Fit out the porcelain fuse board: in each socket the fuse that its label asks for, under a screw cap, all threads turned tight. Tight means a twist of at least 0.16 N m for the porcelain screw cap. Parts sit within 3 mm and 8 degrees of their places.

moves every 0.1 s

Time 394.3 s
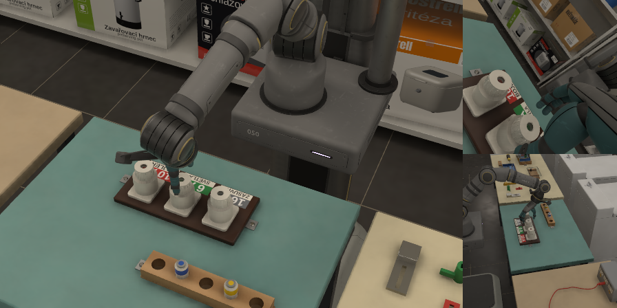C544 R480708456500600500515500599058t512504604i518575605m503574605e521643493

R504455507500469500500
R507455511500467500500
R509463513500472500500
R508472511501480500500
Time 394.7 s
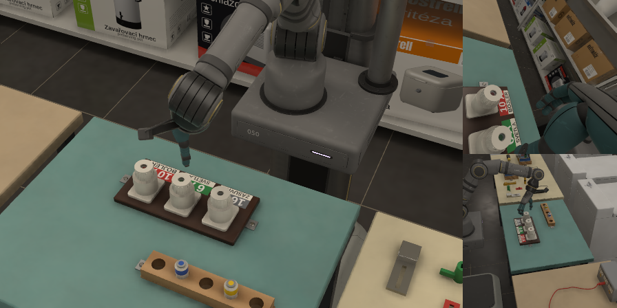C544 R482694458500600500483500599058t512504604i518575605m503574605e527634502

R505483508501488500500
hold
hold
hold
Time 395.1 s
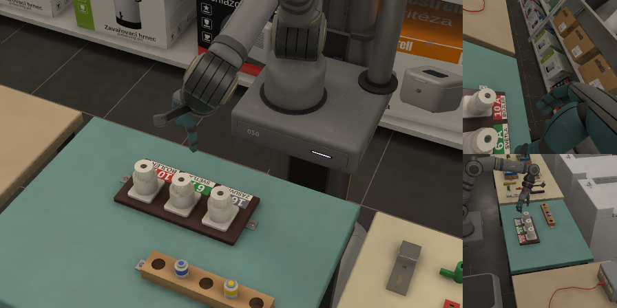C544 R483688461500600500469500595058t512504604i518575605m503574605e529631506

hold
hold
hold
hold
